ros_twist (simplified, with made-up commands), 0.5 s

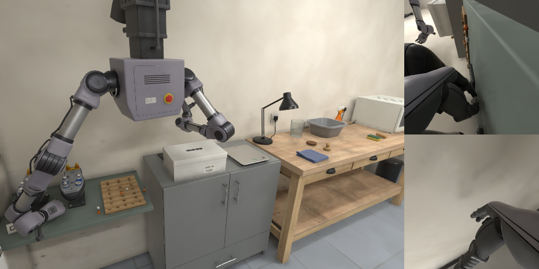R 237 -423 529, 2 -73 68, 82 40 41, 96, tips 15 -12 123, 26 105 124, 5 106 125, -16 106 122, -40 102 103. L 216 440 16, 86 -4 -50, -6 98 -18, 4, tips 14 -33 124, 22 -61 125, 5 -44 70, -11 -40 62, -27 -37 56. Base. Camera -1000 482 813, 73 -59 -34, -62 -78 3

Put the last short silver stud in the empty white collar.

right_twist: {linear: {x: 0.000, y: 0.000, z: 0.000}, angular: {x: 0.00, y: 0.00, z: 0.00}}
right_gripper: {position: 0.096}
right_thumb: {thumb_x: 0.000, thumb_y: 0.000, thumb_z: 0.000}
right_index: {index_x: 0.000, index_y: 0.000, index_z: 0.000}
right_middle: {middle_x: 0.000, middle_y: 0.000, middle_z: 0.000}
right_ring: {ring_x: 0.000, ring_y: 0.000, ring_z: 0.000}
right_little: {little_x: 0.000, little_y: 0.000, little_z: 0.000}
left_twist: {linear: {x: -0.009, y: 0.001, z: 0.003}, angular: {x: 0.00, y: 0.00, z: 0.00}}
left_gripper: {position: 0.000}
left_thumb: {thumb_x: 0.000, thumb_y: 0.000, thumb_z: 0.000}
left_index: {index_x: 0.000, index_y: 0.000, index_z: 0.000}
left_middle: {middle_x: 0.000, middle_y: 0.000, middle_z: 0.000}
left_ring: {ring_x: 0.000, ring_y: -0.002, ring_z: 0.000}
left_little: {little_x: 0.000, little_y: -0.002, little_z: -0.002}
cmd_vel: {linear: {x: 0.000, y: 0.000}, angular: {z: 0.000}}
